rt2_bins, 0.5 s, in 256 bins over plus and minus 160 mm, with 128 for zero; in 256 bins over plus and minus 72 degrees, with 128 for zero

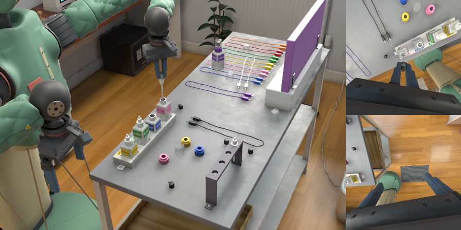R 523 -444 287, 0 0 -100, 0 -100 0, 110. L 539 167 221, 0 0 -100, -77 -64 0, 13. Base. Camera 1051 -1091 998, -29 76 -58, 95 32 -4

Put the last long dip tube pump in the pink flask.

0 128 128 128 128 128 128 0 129 128 76 128 128 128 234 128 128 128
